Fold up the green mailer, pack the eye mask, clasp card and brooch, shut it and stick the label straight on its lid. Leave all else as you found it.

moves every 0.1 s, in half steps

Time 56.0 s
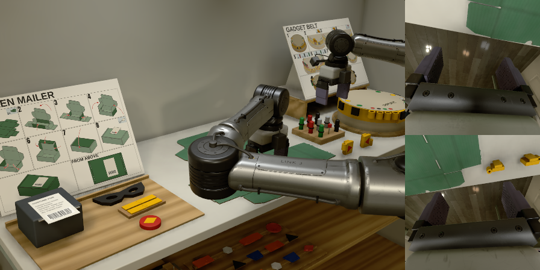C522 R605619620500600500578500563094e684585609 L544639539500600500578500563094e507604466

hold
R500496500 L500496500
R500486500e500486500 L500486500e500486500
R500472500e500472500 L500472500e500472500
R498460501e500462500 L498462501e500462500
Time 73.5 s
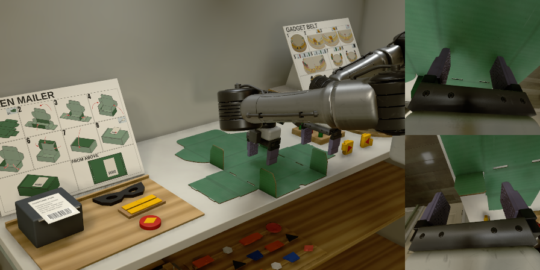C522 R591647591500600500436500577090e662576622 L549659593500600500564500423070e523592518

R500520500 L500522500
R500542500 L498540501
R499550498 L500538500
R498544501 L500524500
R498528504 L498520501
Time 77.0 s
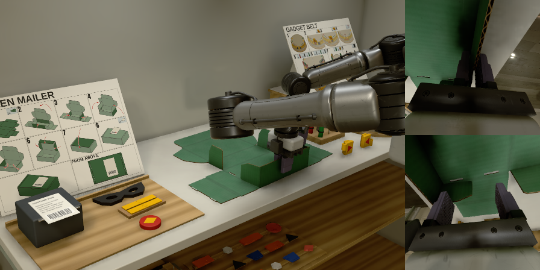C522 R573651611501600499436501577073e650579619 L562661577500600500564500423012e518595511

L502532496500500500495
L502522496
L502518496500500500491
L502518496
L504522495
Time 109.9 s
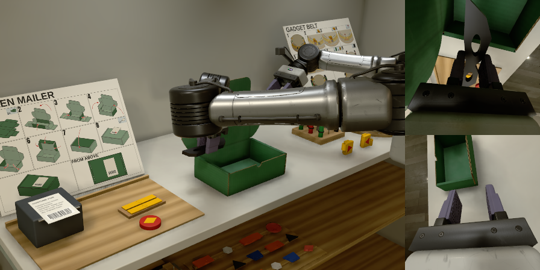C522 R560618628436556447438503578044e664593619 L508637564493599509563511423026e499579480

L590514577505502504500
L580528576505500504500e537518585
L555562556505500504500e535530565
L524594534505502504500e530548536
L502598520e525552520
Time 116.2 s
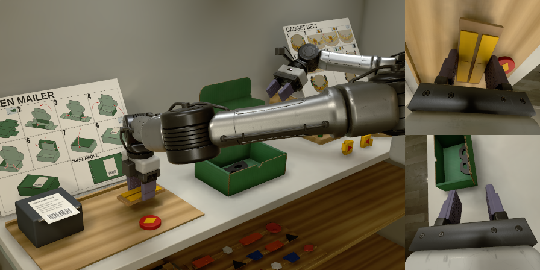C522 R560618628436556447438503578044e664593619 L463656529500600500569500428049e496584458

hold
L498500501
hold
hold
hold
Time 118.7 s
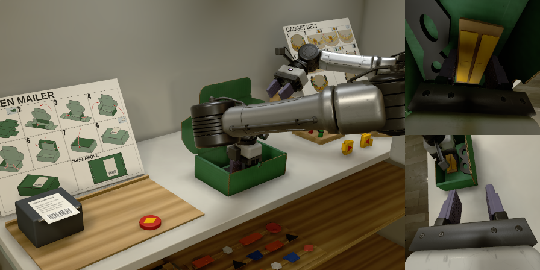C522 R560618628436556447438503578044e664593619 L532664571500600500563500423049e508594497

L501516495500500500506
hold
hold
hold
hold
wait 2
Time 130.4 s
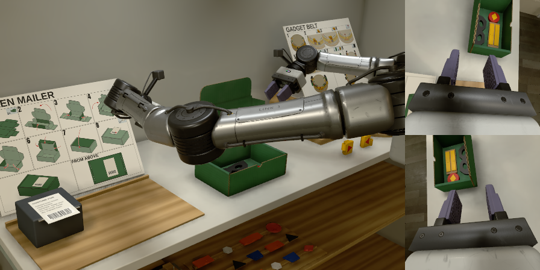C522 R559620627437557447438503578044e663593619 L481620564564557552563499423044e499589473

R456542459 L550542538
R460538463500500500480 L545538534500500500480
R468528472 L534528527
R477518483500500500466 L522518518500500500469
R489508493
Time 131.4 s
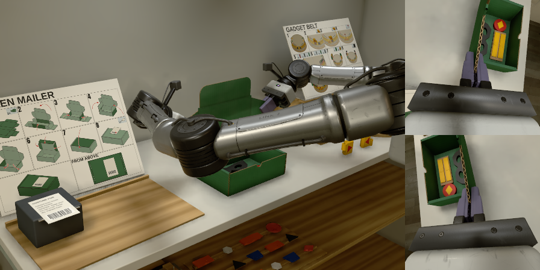C522 R549629617429557458450502587002e659598616 L493629571556557561574498433002e501596472

R514502476503556501500e562464524 L521502484501444502500
R510502481503544501500e536460519 L516502488501458502500
R506502487503534501500 L515502494501466502500
R504504486503532501500 L515502494501466502500
R504504484500532500500 L514502492501466502500e492470470
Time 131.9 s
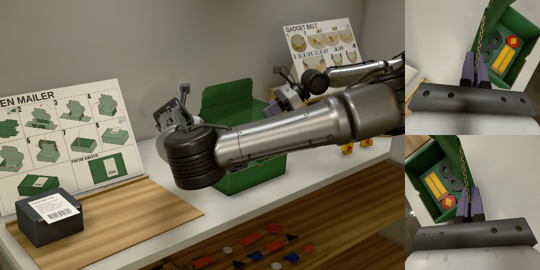C522 R551629613418556488484498599002e670590621 L496629569529556578593501464002e498593453

R503504482500530500500e509540488 L512504493501468502500e490464478
R501504486501528502500e506568478 L510504494501472502500
R498504488502528503500e500574472 L513504495503474501500
R498504488502528503500e496574468 L514504497503474501500e503508489
R499504489502528503500e492572466 L515506498503474501500e512538489
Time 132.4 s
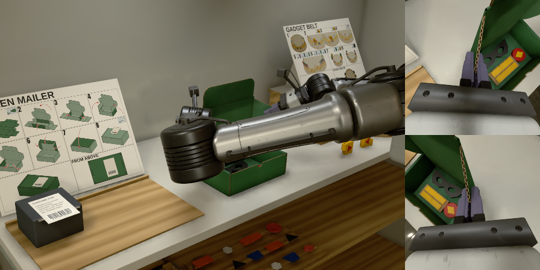C522 R552629609416553512512496599002e671606615 L500629567505553584600504492002e497588448

R499504489502528503500e487560466 L515506498503474501500e517556490
R499504489502528503500e485548469 L515506498503474501500e521564493
R497506486503534505500 L518508499504466500500e530576499
R496508481504544507500 L522508501508454502500e537588509
R494508478503552510500 L523510501510450501500
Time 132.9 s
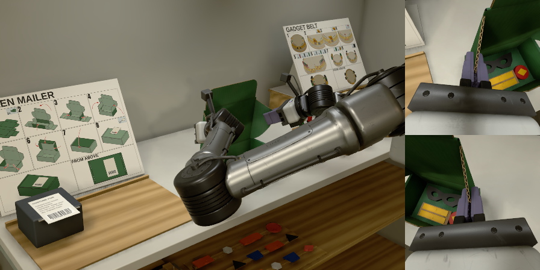C522 R551630605422548541544495590002e666622605 L504629567476548584597505525002e504607446

R493510476505556513500 L524510502514448501500
R491512475505560518500 L525514504520440502500e574612545
R495514475510554522500 L526516501525444504500
R502516480515534522500e475532452 L520518495526466508500
R505518485518512520500 L513520490523488512500
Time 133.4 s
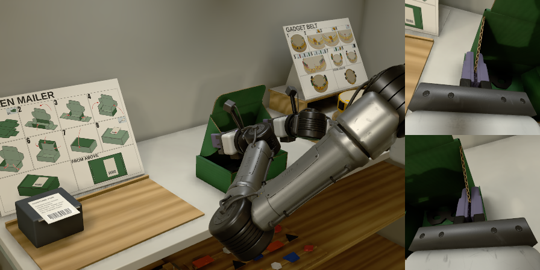C522 R551633598443527578581502558002e653636586 L511632566436527572574498567002e522632455

R509520488522502518500 L509522488523498517500
R511522487525498516500 L508524486523502519500
R510522490524494514500 L507524484520506519500
R508518493519494510500 L505520488516506516500
R505510497509496504500 L503514494
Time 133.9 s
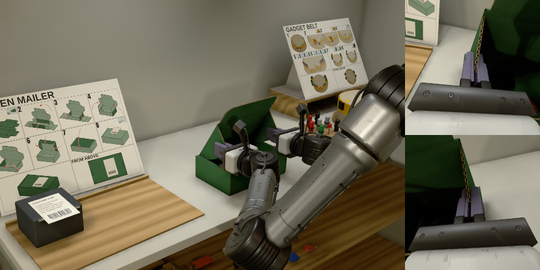C522 R553637596438503579579502562002e659640584 L513637563436503577577499564002e529638447

hold
R500500500499500498500
hold
L501506497499500498500
R500502500499500498524
hold
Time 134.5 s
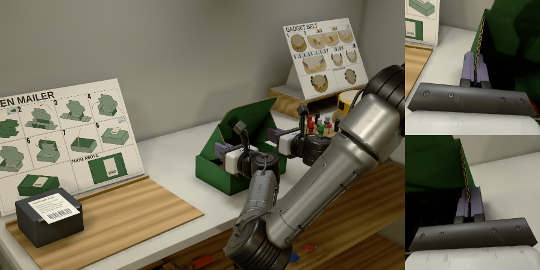C522 R553638596438502578578501562002e660640584 L513637563436502577577499564002e530639447

hold
R500500500
hold
hold
R508500491
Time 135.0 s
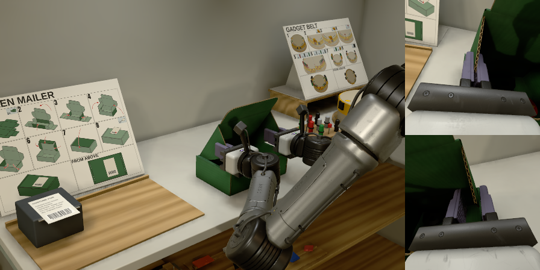C522 R553638596438503578578501562026e660640584 L513637563436502577577499564002e530639447

R525500467e515508494
R539500452e524512489
R545498454e527514487
R550498471e537510497
R563492510e558496517
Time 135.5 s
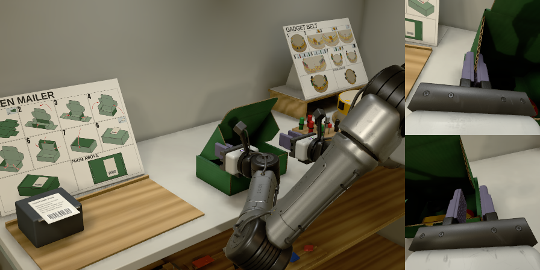C522 R565637586438503578578501562026e667643582 L513637563437502577577499564002e530639447

R564476544498500488524e561476541
R540446558493498456500e522452563
R512422553489492428500e478438570
R496412546484484419500e451428572
R491412540482478420500e434412570
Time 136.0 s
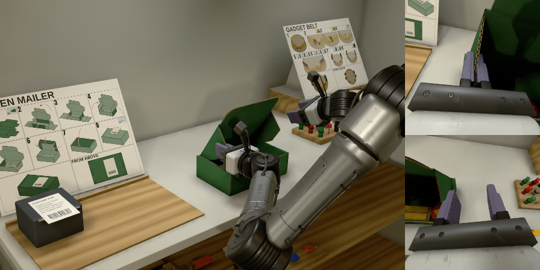C522 R572620600444542571564468570050e669630598 L513637563437502577577499563002e530639446

R475410533482470420500
R455414526479464422500
R434422513473458425500
R419434496471454429500e383368521
R409458474467448434500e391350511
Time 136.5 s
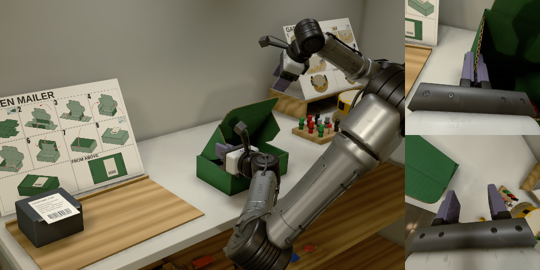C522 R555599603470587538503461592050e642599610 L513637563437502577577499563002e530638447

R408486460464446440500e400358490
R413518444460444447500e401390464
R419538435457444453500e402430441
R433544439457450465500
R443542445459456473500
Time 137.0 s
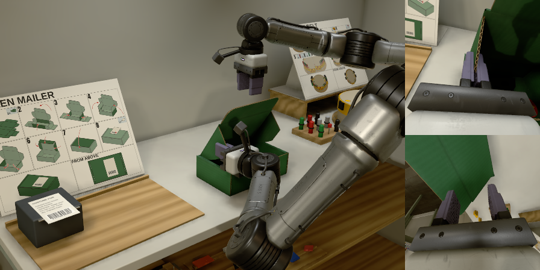C522 R534605588504600494448507585050e614574599 L513637563437502577577499563002e530639447

R457540453467464478500
R475524473482480489500
hold
hold
hold
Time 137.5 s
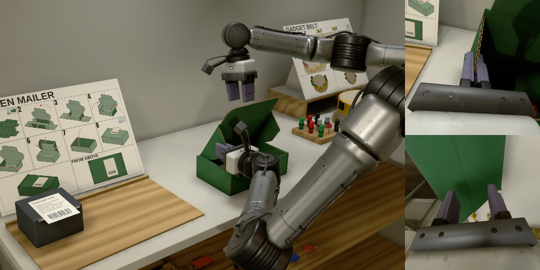C522 R529608584513598484438521576050e604574588 L513637563436502577577499564002e530639447

hold
R515514487
R530526476e530526532
R529532474e529516530
R519532477e520512519
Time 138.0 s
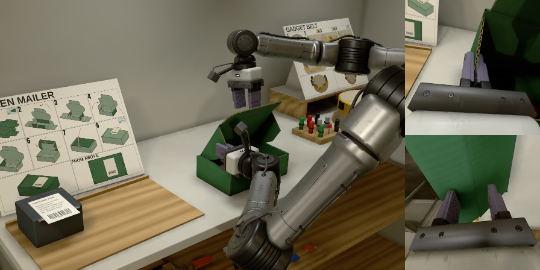C522 R534613579513598484438520576050e609577593 L513637563437501577577499563002e530639446

R513538483
R509544488
R504544495
R499540503
R494538510
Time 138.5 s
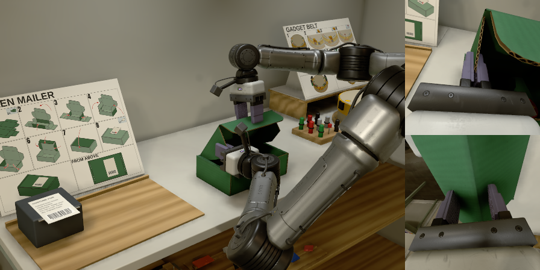C522 R536623577513598483438521576051e611582593 L513637563437501577577500563002e530639446

R490534515504500502500
R488532516506500503500
R488530516505502504500 L499502498
R490522515506502506500
R489514513507500505500
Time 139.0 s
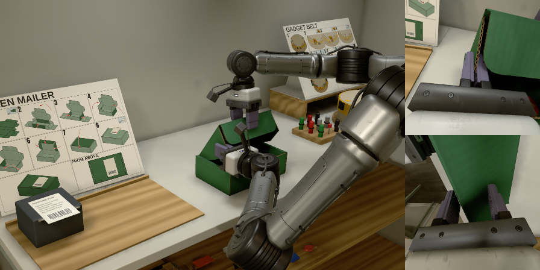C522 R533628581510599487438516577051e610584592 L513637563436501577577500564002e530639447

R493508508506500503500
hold
R508500491495500496500
R515492482487500489506
R515484482486500487500
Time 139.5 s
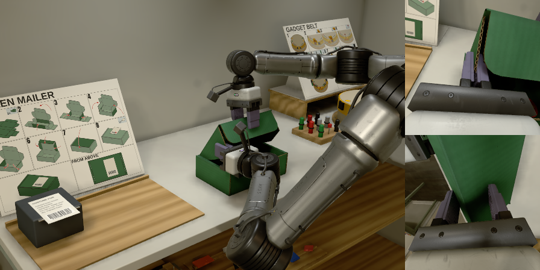C522 R534626579514597482438523575052e609584591 L513637563436502577577499564002e530639447

R511478487487500489500
R505484493492500493500
hold
hold
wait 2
L497502499499500498524
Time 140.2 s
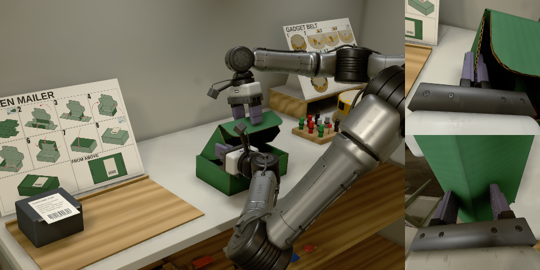C522 R535624578518596477440529574057e608583590 L513637563436502577577499564002e530639447

hold
hold
L500502500500498500500
hold
hold
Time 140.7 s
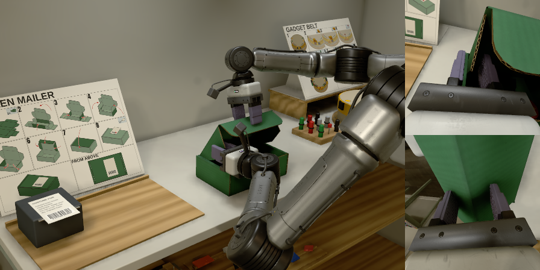C522 R535624578518596477440529574057e608583590 L513638563436502577577499564026e530639447

L511498487e496494489
L530498464
L537500449
L536500447
L509496447
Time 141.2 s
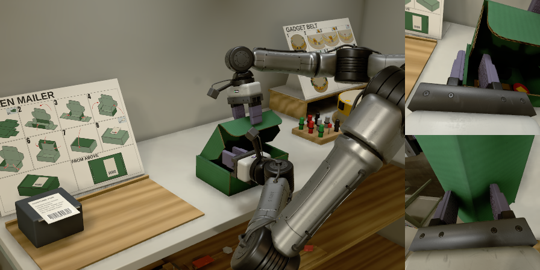C522 R535624578518596477440529574057e608583590 L520637552436503577577499564026e532638438

L466490441e473460437
L442488455492504491474e451438450
L446492490477512472500e428422483
L454494517468516461500e418414510
R503506498504500502500 L458496524465516455500
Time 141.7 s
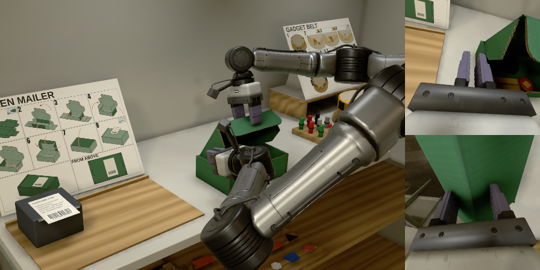C522 R535624578518596478440529574057e608583590 L507635547446529579581492558008e517622430

R508510493508500507500 L463498524464516456500
R510514490512500509500 L466500524464514456500
R511516487513500511500 L474508531462514453500
R509518488514500513500 L482516540458514450500
R510518490514500513500e520506519 L493524548454512448500
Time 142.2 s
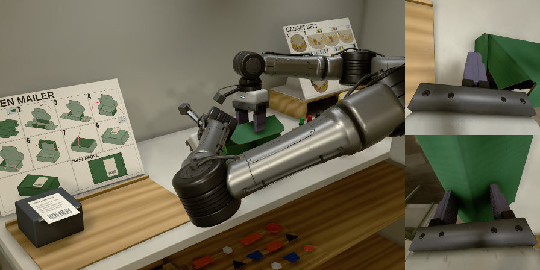C522 R537627575508599489438513577057e613586595 L499637556479573565581477553000e504605442

R512520489516500512500 L506532552449512444500
R510518490515500510497 L519538554444514442500
R506512494 L525538552442514443500
R502506499501500502500 L523532544450510453500
L514528524472506475500
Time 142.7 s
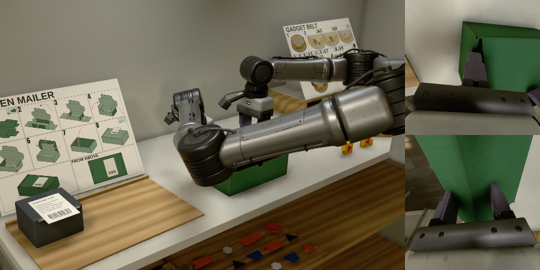C522 R539630574502600498437503578055e616587597 L504646570526594523573465559000e504603476

L505526504
R501502497 L502526496
L499522498500498500500
L500518500
hold
R502502499500498500503
hold
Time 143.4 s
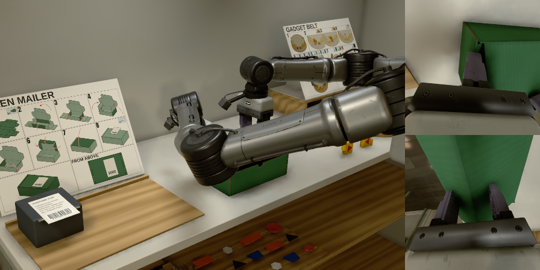C522 R539630574502600498437503578054e616587598 L504649570528594522573465559000e506604479

hold
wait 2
R500500500500500500497
hold
hold
R502500499500500500490
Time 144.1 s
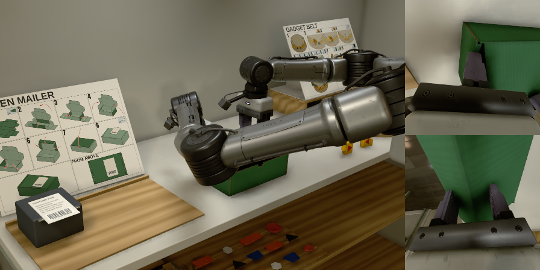C522 R539630574502600498437503578055e616587597 L504649570528594522573465559000e506604479

R502502499500500500497
R499508498508500507500
R496514498519500517500
R494520497526500522500
R497522499526500522495
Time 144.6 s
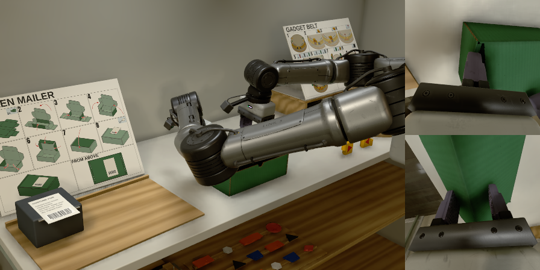C522 R538632573492599510438488577052e618588598 L504649570528594522573465559000e506604479

R498522501525500520500
R501522502524500518490
R503522501523500519500
R505524497523500519490
R505524497521500516500
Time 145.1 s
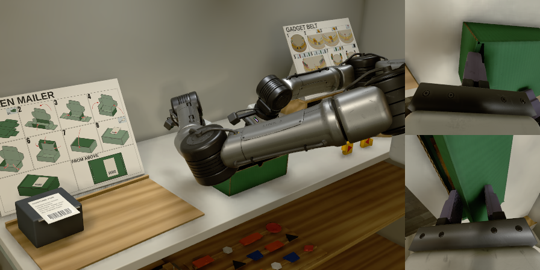C522 R538638573474591532443459571037e620590600 L504649570528594522573465559000e506604479

R508526493517500513511
R509526492513500511500
R509526492507500505520e502508499
R512522489482500485500
R512514489449500460515
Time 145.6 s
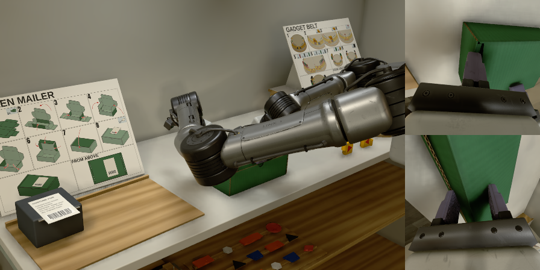C522 R540644570471589535444455569056e621593599 L504649570527594522573465559000e506604479

R514512488445500456500
R512516489462500469500
R510520490476500482500
R508516493482500485500
R504512495487500489500
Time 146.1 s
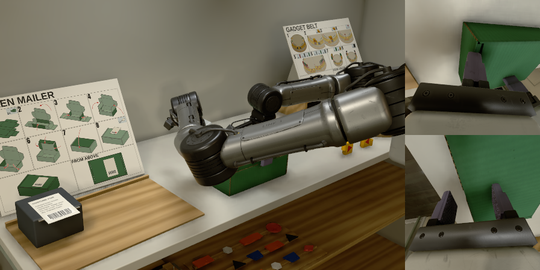C522 R542647568497600503437496578062e619596596 L504649570527594522573465559000e506604479

R503512498493500495503
R503514498
R502514499499500498500
R502512499
hold
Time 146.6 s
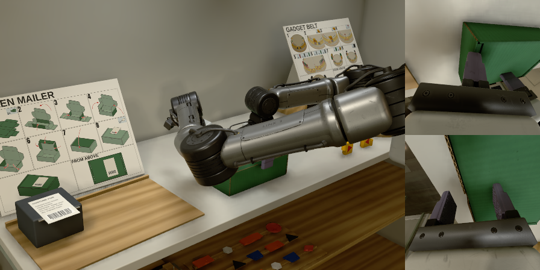C522 R542650567500600500437500578065e619598595 L504649570527594522573465559000e506604479

hold
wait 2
R503480501499500498460 L493496492
R501456506499500498460 L484476479500502504530
R491448537498500501460 L463464452514514520500
R482454570 L442468423525526536500e471472388
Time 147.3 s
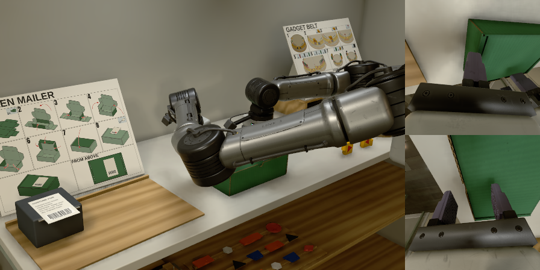C522 R542643571500600500437500578056e619594597 L500645565522594524578468554000e503602473

R490462587500500500460 L436474403528532544500e475466367
R500470590500500500460 L437474402525532548500
R517482594500500500462 L438476404522532550500
R530492593e538484534 L437476405520532551500
R538498591 L434478404516530553500
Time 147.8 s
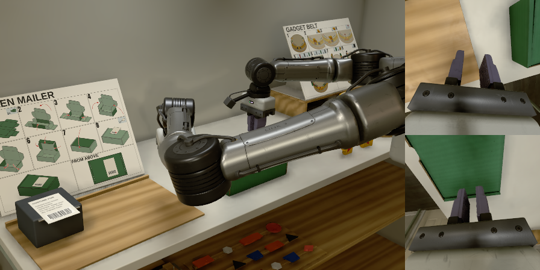C522 R544636596500600499437501578011e625588604 L482638538490589544598500522030e500592437

R536500583 L434480404512528553500
R524502551 L432484405508526555500
R507502517 L429488404507526556500
L428494405503524558500
L427500408500520557500
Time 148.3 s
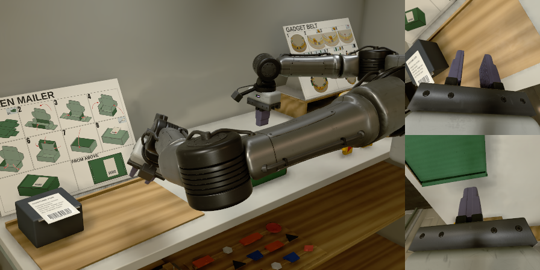C522 R549636607500600499437500578000e630587608 L463633512459571557586551499030e507578411

L435504422499516551500
L444504435497512543500
R500500500 L448504442498508540500
L452506444496506537500
L458508450494506533500
